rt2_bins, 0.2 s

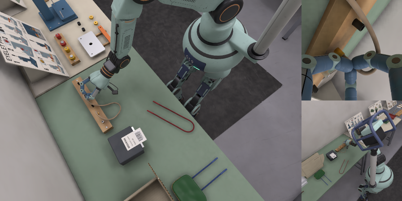R 612 -181 59, 86 -8 -50, 50 2 87, 0, tips 0 -7 129, 8 3 133, -9 3 133. Base. Camera 602 326 856, -24 -33 -91, -76 65 -4

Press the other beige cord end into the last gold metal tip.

0 126 129 127 128 128 128 255 128 128 128 127 128 127 129 128 127 128 128 128
